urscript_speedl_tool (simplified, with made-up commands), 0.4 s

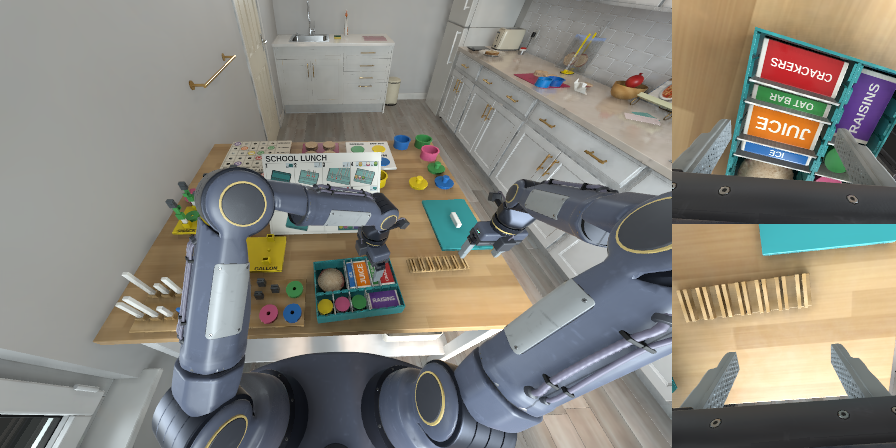R 418 548 367, 0 100 3, 100 0 3, 88. L 100 593 363, 0 100 0, 31 0 -95, 100. Base. Head -2 49. Camera 692, 0 75 66, 100 0 0

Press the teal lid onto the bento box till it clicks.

right: speedl(in_tool([0.230, 0.069, 0.059, -0.01, 0.16, 0.00]), a=5)
right: rq_move(64)
left: speedl(in_tool([-0.142, -0.040, -0.032, 0.00, 0.00, -0.73]), a=5)
left: rq_move(24)
set_base([0.000, 0.000, 0.000])
set_head([0.00, 0.00])
